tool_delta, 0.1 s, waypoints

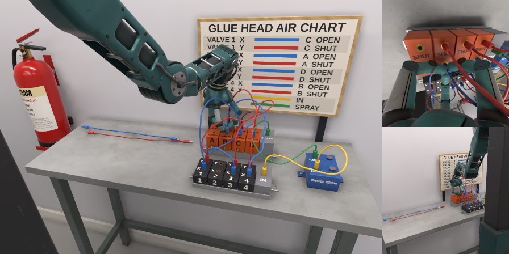R 97 440 763, 24 95 -19, 66 -30 -69, 6, tips 0 -6 133, 11 7 138, -13 7 137. Base. Camera 534, -3 48 87, 100 5 0

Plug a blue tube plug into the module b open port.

R501499500500500500494t500496501i494497494m506496495 B500500500
